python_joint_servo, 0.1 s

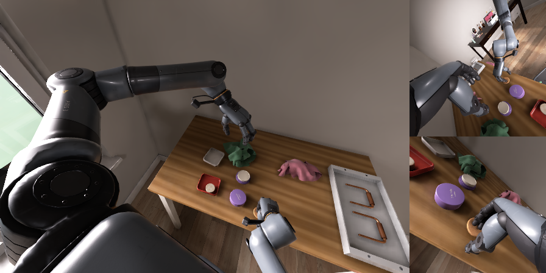R joints -5 22 -50 107 -17 -60 49, 423 -46 20, 0 0 -100, 98 18 0, 41, tips 17 1 123, 24 58 125, 6 58 125, -12 33 68. L joints 63 75 -59 107 131 -62 -68, 519 145 302, 4 -18 -98, 18 97 -17, 65, tips 16 -6 123, 27 -87 125, 6 -88 124, -13 -40 67. Torso joints 766. Camera 119 41 721, 59 35 -73, 52 -86 0
right.servo_j([-0.083, 0.382, -0.880, 1.874, -0.292, -1.053, 0.848])
right.gripper.move(0.041)
right.move_thumb(0.017, 0.001, 0.123)
right.move_index(0.024, 0.058, 0.125)
right.move_middle(0.006, 0.058, 0.125)
right.move_ring(-0.012, 0.033, 0.068)
left.servo_j([1.094, 1.317, -1.035, 1.860, 2.290, -1.076, -1.189])
left.gripper.move(0.065)
left.move_thumb(0.016, -0.006, 0.123)
left.move_index(0.027, -0.087, 0.125)
left.move_middle(0.006, -0.088, 0.124)
left.move_ring(-0.013, -0.040, 0.067)
torso.move(0.766)

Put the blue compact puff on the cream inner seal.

right.servo_j([-0.121, 0.398, -0.889, 1.903, -0.316, -1.050, 0.854])
right.move_middle(0.006, 0.057, 0.124)
right.move_ring(-0.013, 0.033, 0.068)
left.servo_j([1.094, 1.318, -1.035, 1.862, 2.290, -1.075, -1.188])
left.gripper.move(0.066)
left.move_index(0.027, -0.088, 0.125)
